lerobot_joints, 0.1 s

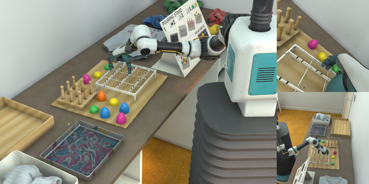R joints 3 49 107 26 -73 42, 458 -481 82, 0 0 -100, 89 -46 0, 82, tips 15 -2 124, 24 95 125, 6 95 125, -10 40 66, -21 39 60. Torso joints 340. Base. Camera 423 1125 1025, -3 -83 -56, -100 3 0
{"j1.pos": 2.8, "j2.pos": 49.1, "j3.pos": 107.0, "j4.pos": 26.1, "j5.pos": -73.3, "j6.pos": 41.7, "grip.pos": 86, "thumb_x.pos": 15.2, "thumb_y.pos": -1.9, "thumb_z.pos": 124.3, "index_x.pos": 23.6, "index_y.pos": 95.1, "index_z.pos": 125.4, "middle_x.pos": 6.0, "middle_y.pos": 95.3, "middle_z.pos": 125.3, "ring_x.pos": -9.9, "ring_y.pos": 40.1, "ring_z.pos": 66.2, "little_x.pos": -21.0, "little_y.pos": 38.7, "little_z.pos": 60.0, "t1.pos": 339.6, "forward.pos": 0.0, "left.pos": 0.0, "turn_left.pos": 0.0}

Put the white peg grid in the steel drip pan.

{"j1.pos": 3.0, "j2.pos": 47.6, "j3.pos": 106.2, "j4.pos": 25.0, "j5.pos": -72.9, "j6.pos": 40.8, "grip.pos": 85, "thumb_x.pos": 15.2, "thumb_y.pos": -1.9, "thumb_z.pos": 124.4, "index_x.pos": 23.6, "index_y.pos": 94.9, "index_z.pos": 125.4, "middle_x.pos": 6.1, "middle_y.pos": 95.1, "middle_z.pos": 125.3, "ring_x.pos": -10.1, "ring_y.pos": 40.2, "ring_z.pos": 66.5, "little_x.pos": -20.6, "little_y.pos": 38.4, "little_z.pos": 59.6, "t1.pos": 339.6, "forward.pos": -0.1, "left.pos": -0.2, "turn_left.pos": 0.0}
